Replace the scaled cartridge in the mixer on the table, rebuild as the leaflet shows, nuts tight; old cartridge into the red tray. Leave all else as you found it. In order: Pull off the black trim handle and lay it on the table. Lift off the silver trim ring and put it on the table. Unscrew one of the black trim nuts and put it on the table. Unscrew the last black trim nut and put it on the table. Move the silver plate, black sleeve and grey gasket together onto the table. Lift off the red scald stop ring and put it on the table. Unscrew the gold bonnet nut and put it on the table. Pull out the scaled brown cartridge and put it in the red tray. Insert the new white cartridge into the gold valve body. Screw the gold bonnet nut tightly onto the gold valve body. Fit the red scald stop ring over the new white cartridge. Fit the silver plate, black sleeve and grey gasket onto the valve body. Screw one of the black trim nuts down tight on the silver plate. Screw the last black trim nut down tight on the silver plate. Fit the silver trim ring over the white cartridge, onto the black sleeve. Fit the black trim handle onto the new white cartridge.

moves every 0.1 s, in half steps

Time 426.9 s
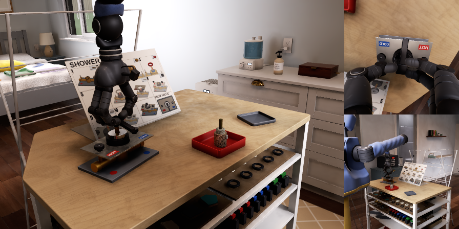C519 R459575448500600500445500417016t500479658i515516659m485519660e541457505

R494508498
hold
R496504498
R498504496
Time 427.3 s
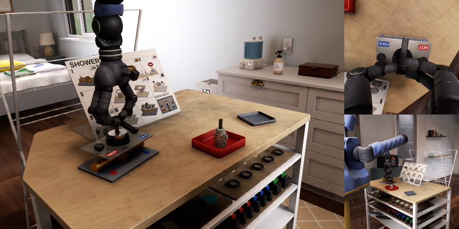C519 R459575447500600500445500417016t500479658i515516659m485519660e541457505

hold
R498502496
R496502498
R496504500
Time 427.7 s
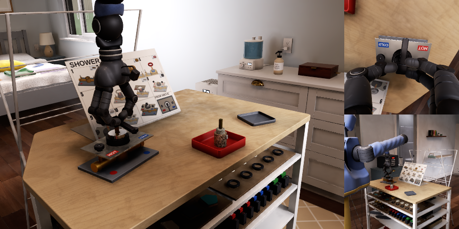C519 R459574447500600500445500416016t500479658i515516659m485519660e541456505

R496508500
hold
R496508500
R496510500
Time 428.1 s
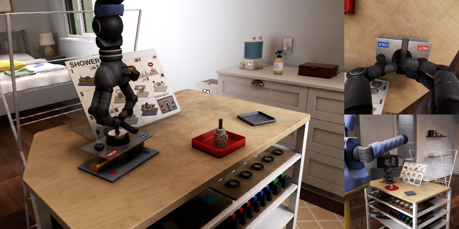C519 R459575447500600500445500417016t500479658i515516659m485519660e541457505

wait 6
R496508500
hold
hold
hold
hold
R496506500
R496504500
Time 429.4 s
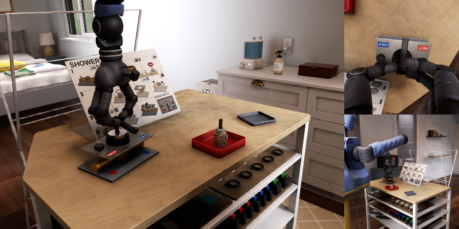C519 R459575447500600500445500417016t500479658i515516659m485519660e541457505

R498504500
R498504498
R494502498
hold
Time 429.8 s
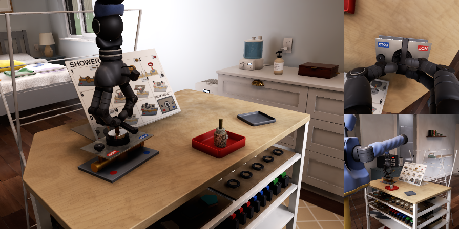C519 R459574447500600500445500417016t500479658i515517659m485519660e541457505

R494506498
R496508498
R496508500
R498508500
R496506500
